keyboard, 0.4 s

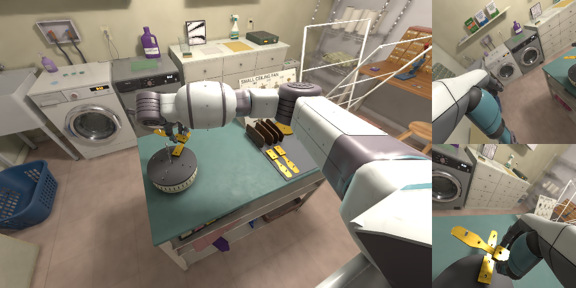R -168 500 532, 0 100 2, 42 -2 91, 31, tips 21 32 153, 30 83 155, 6 84 154. L -592 128 59, 0 100 0, 42 0 -91, 119, tips 21 14 152, 30 -130 154, 6 -130 154. Base. Head -25 46. Camera 685, 0 72 69, 100 0 0

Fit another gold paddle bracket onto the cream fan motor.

R> a86 f23 s41 q9 x15
